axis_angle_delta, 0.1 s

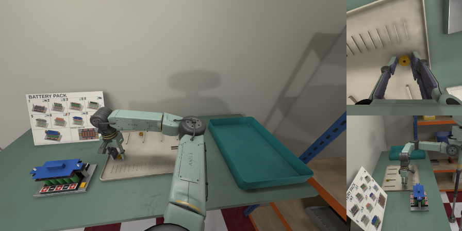R 662 227 28, 0 0 -100, 27 96 0, 36. Base. Camera 243 -11 561, 81 -10 -58, -12 -99 0

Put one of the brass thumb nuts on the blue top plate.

position: 0.0 0.0 -0.2; rotation: -0.07 -0.52 -0.85 0.2
